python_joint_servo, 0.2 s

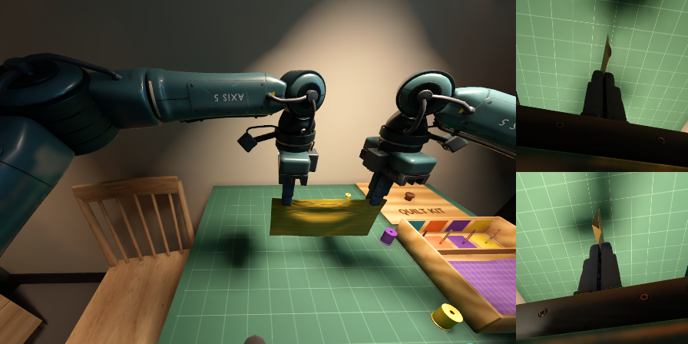R joints 107 58 -83 110 -74 106 139, 405 -257 1019, 0 0 -100, -99 -10 0, 2. L joints 116 2 -95 81 -63 90 162, 408 -68 1019, -1 1 -100, 99 -11 -1, 2. Torso joints 309. Base. Head -1 31. Camera 119 -2 1260, 86 -1 -52, -2 -100 0
right.servo_j([1.862, 1.008, -1.455, 1.916, -1.295, 1.852, 2.427])
right.gripper.move(0.002)
left.servo_j([2.027, 0.035, -1.666, 1.417, -1.101, 1.579, 2.826])
left.gripper.move(0.002)
torso.move(0.309)
base.move(0.000, 0.000, 0.000)
head.move(-0.015, 0.542)

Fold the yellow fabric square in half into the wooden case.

right.servo_j([1.866, 1.097, -1.441, 1.975, -1.280, 1.876, 2.394])
right.gripper.move(0.000)
left.servo_j([2.036, -0.012, -1.650, 1.427, -1.088, 1.561, 2.875])
left.gripper.move(0.000)
